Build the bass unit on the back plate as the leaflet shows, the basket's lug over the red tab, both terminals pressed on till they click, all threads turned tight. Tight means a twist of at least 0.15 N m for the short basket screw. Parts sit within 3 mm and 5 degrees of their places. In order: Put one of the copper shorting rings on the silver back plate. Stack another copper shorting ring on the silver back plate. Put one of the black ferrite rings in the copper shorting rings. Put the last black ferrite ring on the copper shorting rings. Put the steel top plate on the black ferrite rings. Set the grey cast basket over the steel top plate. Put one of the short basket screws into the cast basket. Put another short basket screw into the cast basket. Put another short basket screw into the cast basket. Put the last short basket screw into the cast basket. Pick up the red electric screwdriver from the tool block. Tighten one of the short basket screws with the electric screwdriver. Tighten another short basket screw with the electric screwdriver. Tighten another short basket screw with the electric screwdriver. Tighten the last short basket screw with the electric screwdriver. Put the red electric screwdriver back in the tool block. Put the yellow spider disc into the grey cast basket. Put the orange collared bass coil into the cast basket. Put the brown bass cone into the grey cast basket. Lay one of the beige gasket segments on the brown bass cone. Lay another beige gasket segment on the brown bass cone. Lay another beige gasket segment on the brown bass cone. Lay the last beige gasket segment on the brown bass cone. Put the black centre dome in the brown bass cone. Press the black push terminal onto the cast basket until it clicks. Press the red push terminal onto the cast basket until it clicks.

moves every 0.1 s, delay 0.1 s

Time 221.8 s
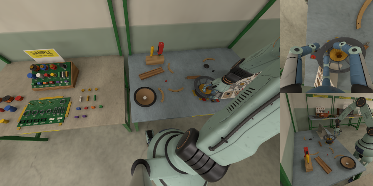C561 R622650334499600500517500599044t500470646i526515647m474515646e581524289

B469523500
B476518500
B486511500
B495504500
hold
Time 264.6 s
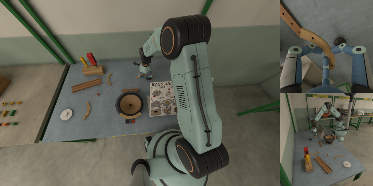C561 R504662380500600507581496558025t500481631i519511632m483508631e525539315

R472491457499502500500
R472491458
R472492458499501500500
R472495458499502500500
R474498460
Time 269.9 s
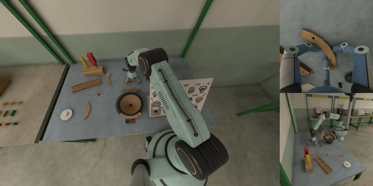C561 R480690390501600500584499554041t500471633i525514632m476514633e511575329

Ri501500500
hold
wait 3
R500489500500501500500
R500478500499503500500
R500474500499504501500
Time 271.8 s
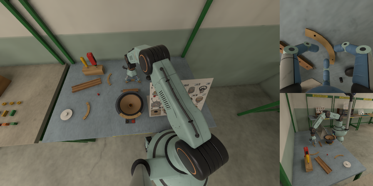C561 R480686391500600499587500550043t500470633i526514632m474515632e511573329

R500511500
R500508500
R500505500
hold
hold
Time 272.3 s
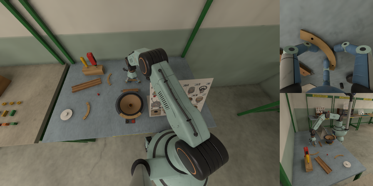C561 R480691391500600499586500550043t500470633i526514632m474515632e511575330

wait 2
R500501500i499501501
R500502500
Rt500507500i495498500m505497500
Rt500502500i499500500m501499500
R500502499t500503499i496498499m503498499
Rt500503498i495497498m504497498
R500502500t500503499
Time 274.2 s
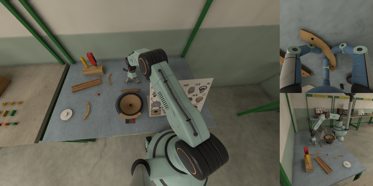C561 R480691391500600500586500550027t500479631i520512631m482509631e511576330

R500494500
R500487498t500502500i496497499m503500499
R500474492i495497499m503499499
R500465484500499500500t500503500
R500460475
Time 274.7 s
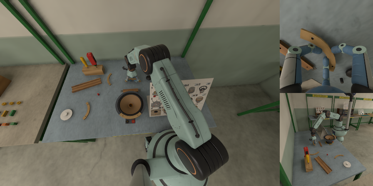C561 R480681387500600500586500551026t500480632i520511632m482509631e512565326

R500460466500499500500t500502499m503500499
R499463461
R499466458499499500500
R499470455
R499473453499499499500
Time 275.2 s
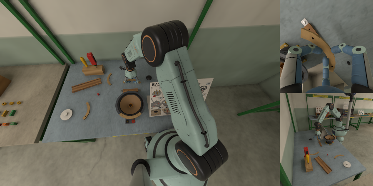C561 R480663369499600501585500552025t500480632i520511632m482508631e514545315

R499479451
R499487453499499500500
R500497461
R500507472
R499514484
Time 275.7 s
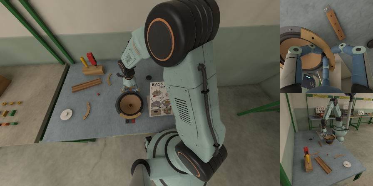C561 R479657344499600500584500554025t500480632i520511632m482508631e515529299

R499516493
R500511498
hold
hold
hold
R499500501500498500500
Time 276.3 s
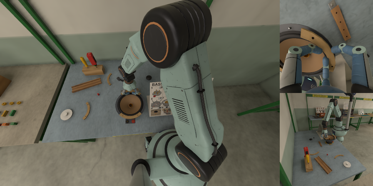C561 R479662342500600500585500553025t500480632i520511632m482508631e514531300

R497501502500495500500
R497502502500494501500
R498503501
R499504500
R499505500
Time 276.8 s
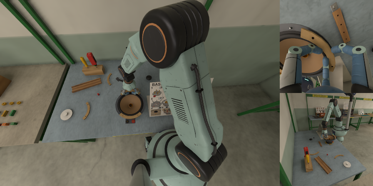C561 R478662342499600500581501559025t500480632i520511632m482508631e513532301

R500505500
R500504500
R500500500
hold
hold
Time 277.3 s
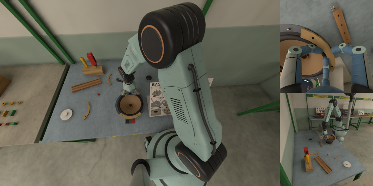C561 R478664342499600500581501559025t500481631i520511632m483508631e513532302

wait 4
Rt500501500i496498498m502501500
Rt500497501i499500499m498503501
Rt500493501i503502500m495505501
Rt500493502i504502501m494505502
Rt500493501i504502500m495505501
Rt500495501i502501500m496504502
Rt500496501m496503502
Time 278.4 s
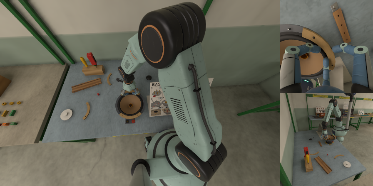C561 R478664342499600500581501559037t500474632i523514633m478513632e513532302

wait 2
Rm497502502
hold
Rt500500501
Rt500498501i501501500m496503502
R500494500t500497501i502501500m495503502
R501483500m495503502
R500477500t500500499m499500500
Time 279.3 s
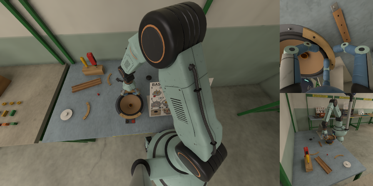C561 R478662342499600500581501559044t500469633i525514633m473516634e514530300

R500477500m502499499
R500485500m502498499
R500494500t500501500
R500499500
hold
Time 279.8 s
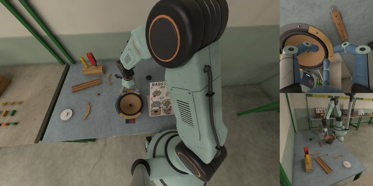C561 R478653342499600500581501559044t500470633i526515633m474515633e516527297

hold
B500501500
B500504500
B500507500
B499511500
B499515500
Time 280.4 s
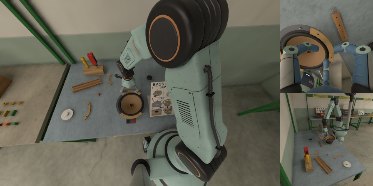C561 R478653342499600500581501559043t500470633i526515633m474515633e516527297

B499518500
B499521500
B499524500
B499528500
B499530500
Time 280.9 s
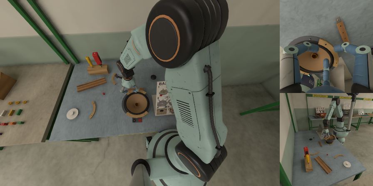C561 R478653342499600500581501559043t500470633i526515633m474515633e517527297

B498532500
B498534500
B498535500
B498536500
B498538500
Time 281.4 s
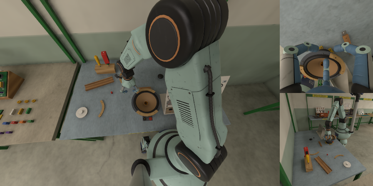C561 R478653342499600500581501559043t500470633i526515633m474515633e516527297

B498539500
B499539500
B499538500
B498538500
B498536500
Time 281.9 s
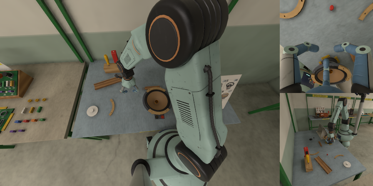C561 R478653342499600500581501559043t500470633i526515633m474515633e516527297

B498535500
B498534500
B498533500
B499531500
B499528500
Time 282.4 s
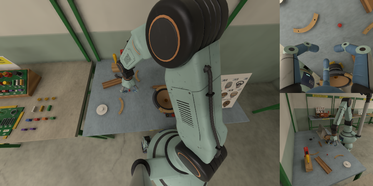C561 R478653342499600500581501559043t500470633i526515633m474515633e516527297

B499525500
B499522500
B499519500
B499515500
B499512500
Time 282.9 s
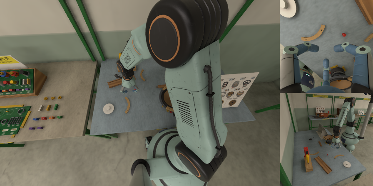C561 R478653342499600500581501559043t500470633i526515633m474515633e517527297

B500508500
B500505500
hold
hold
hold
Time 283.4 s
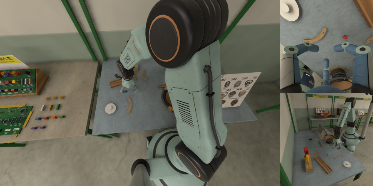C561 R478653342499600500581501559043t500470633i526515633m474515633e516527297

R504502509500502500500
R507505520500503500500
R513510530500505500500
R518515537500508500500
R521519541500510500500
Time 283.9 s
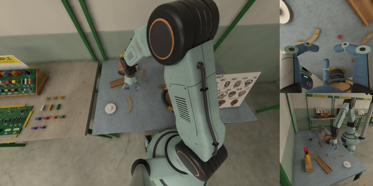C561 R483658355499600499585501552043t500470633i526515633m474515633e517532305

R521520542501511499500
R521520543501511499500
R520519544501511500500
R519518544501511500500
R518517545501512500500
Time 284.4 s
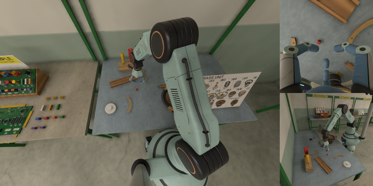C561 R494668378499600499594501533043t500470633i526515633m474515633e521547320

R518517545501511500500
R518517545501511499500
R516516544501510499500
R515515542501509500500
R512512534501506500500
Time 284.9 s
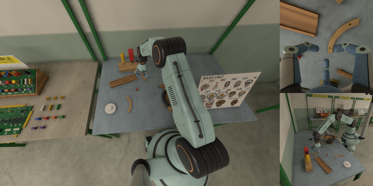C561 R504677402500600499599500514043t500470633i526515633m474515633e525568332

R508509525501504500500
R505510514
R501512505
R499508501
hold
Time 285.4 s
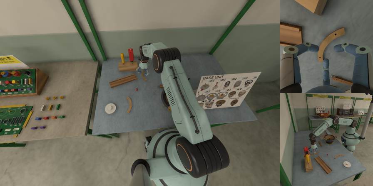C561 R506682409500600500599500510043t500470633i526515633m474515633e526578336

hold
R500507499
R499514498
R498516497
R499514498
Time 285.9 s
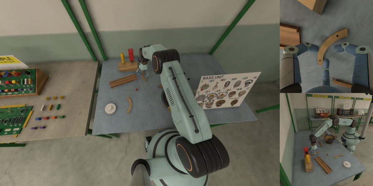C561 R506687409500600500599500510043t500470633i526515633m474515633e526581336

R500512499
R500509500
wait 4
R500501500m501500500
hold
R500502500
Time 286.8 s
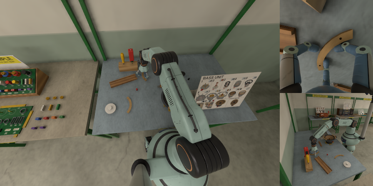C561 R505691409500600500599500510043t500470633i526515632m474515632e526583337

hold
Rt500512500i490494500m510494500
Rt500503499i498499499m503499499
R500503500t500504498i495497498m505497498
Rt500501498i497498497m503498497
R500501500t500503500i497498499m503498499
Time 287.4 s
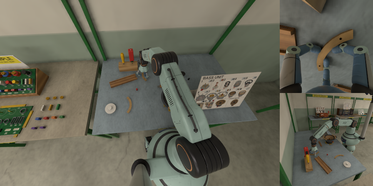C561 R505691408500600500599500510031t500476631i520512631m480512631e526584337

hold
Rt500503500i498498500m502498500
Ri498498499
Rt500503499m502498499
R500496500t500504499i498498499m502498499
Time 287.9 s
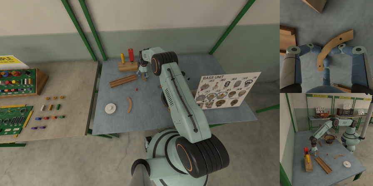C561 R505691408499600500599500510027t500477631i518511630m482511631e526584337

R500490500
R503480494i498498499m502498499
R508472485i498498500
R512467476
R516468467
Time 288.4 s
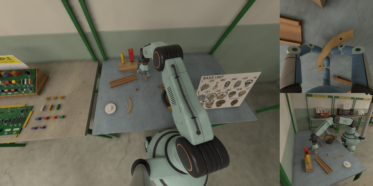C561 R508680402500600501599500510025t500478632i517511631m483511631e528568333

R519470462499501499500
R521473460
R522476458499501500500
R522478457499501500500
R522480456499502500500
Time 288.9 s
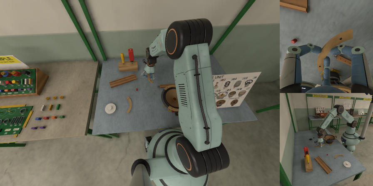C561 R520666381500600501600500509025t500478632i516511631m484511631e534542320

R522482456
R523483456
R523484455499501499500
R523487455
R523489455498501500500
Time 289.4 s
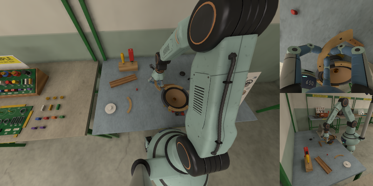C561 R532657356500600501600500507025t500478632i516511631m484511631e541525303

R523492455498501500500
R523495455499501500500
R521500458
R517507466499501499500
R512512478
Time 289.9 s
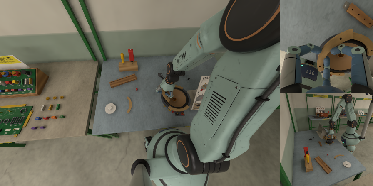C561 R544656334500600500600500505025t500478632i516511631m484511631e546517292

R506515489
R502513495
hold
hold
hold
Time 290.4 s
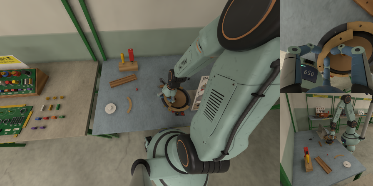C561 R545661330500600500600500505025t500478632i516511631m484511631e547519295

R496501502501501500500
R492503503
R492503502501501501500
R494502501
hold
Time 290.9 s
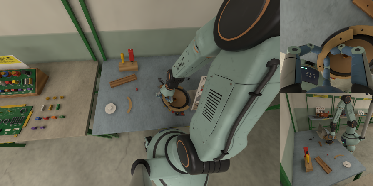C561 R542662331500600501600500503025t500478632i516511631m484511631e545519296

hold
hold
R500501500
R500503500
R500505500
R500505500
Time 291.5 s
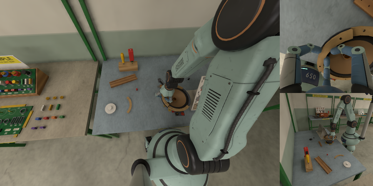C561 R542663331500600501600500503025t500478632i516511631m484511631e545520297

R500504500
R500504499
R500504500
R500500500
hold
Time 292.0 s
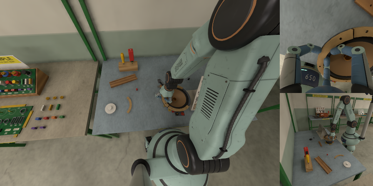C561 R542664331500600501600500503025t500478632i516511631m484511630e545521298

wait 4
Ri499498499
Rt500502499i500499500m500498500
Rt500499500i503501501m497500501
Rt500496501i507502502m494502502
Rt500496501i507503502m493502502
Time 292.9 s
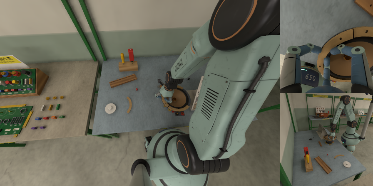C561 R542664331500600501600500503027t500477632i517511631m483511631e545521298

Rt500496500i507503502m493503502
R500501500500500499500t500498500i506503502m494503502
Rm494503502
hold
Rm496502502
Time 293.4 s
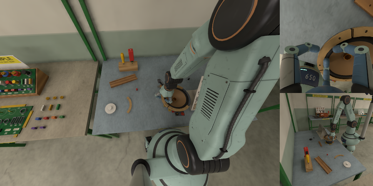C561 R542664331501600501600499503038t500473633i523514632m477513632e545521298

hold
hold
R499493500500498501500t500498500i505502502m495503503
R496485499500494501500m494503503
R487485498500486500500i501501500m499501500
R477490497500478500500i499500499m502499499
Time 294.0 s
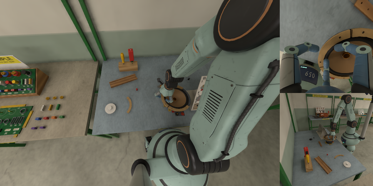C561 R540660331500600502599500510046t500471633i528515634m472516634e545519294

R471495497500472500500i498499499
R470498496500469500500m502499499
R471501496499469500500
R472502496499469500500
R473503497499470501500
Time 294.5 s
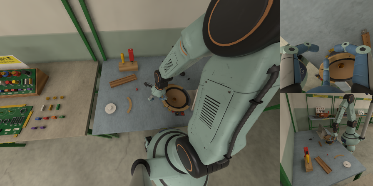C561 R524658329500600501576499565044t500471633i526515633m474515633e537518291

R474504497500469501500
R475504497500469500500
R475504497500469500500
R476505497499469501500
R476506497499470501500
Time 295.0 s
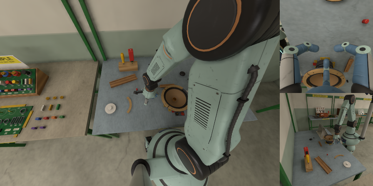C561 R510660327500600500526500597043t500471633i526515633m474515633e529520293

R476506497500469500500
R476507497500469500500
R476507497500469500500
R476507497500469500500
R476508497500469501500
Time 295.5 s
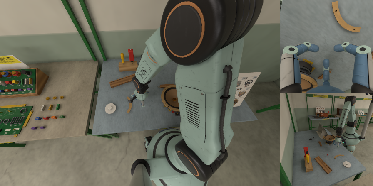C561 R496664325501600501467500595043t500471633i526515633m474515633e521524294

R476509497499469501500
R476510497500470500500
R475512497500469500500
R475513497500469500500
R475515497500469500500
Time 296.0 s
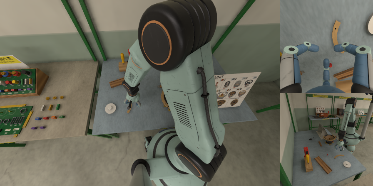C561 R483670324501600500420500560043t500471633i526515633m474515633e511530297

R477520497500469501500
R480524497500472501500
R488523498500481500500
R496520499500491500500
R500511500
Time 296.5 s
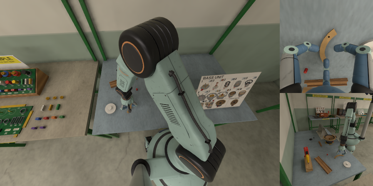C561 R475682322501600500403501522043t500471633i526515633m474515633e501539301

R501503500
hold
R500500500500500500500
R500501500
R501507498
R501513496500499500500
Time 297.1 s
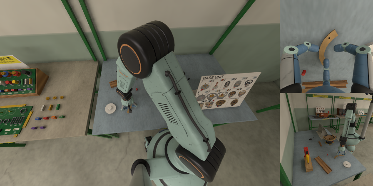C561 R475683322500600500402500522043t500471633i526515633m474515633e501540301

R501516496
R501515497
R500511498
R500508499
R500504500
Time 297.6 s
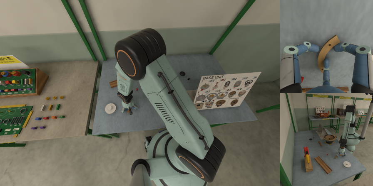C561 R475690321501600500402501521043t500471633i526515633m474515633e497546304

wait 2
R500501500
hold
R500502500
Ri500501500
Rt500509500i490495500m510494500
Rt500503500i498500500m502499500
Rt500504498i496498498m504498498
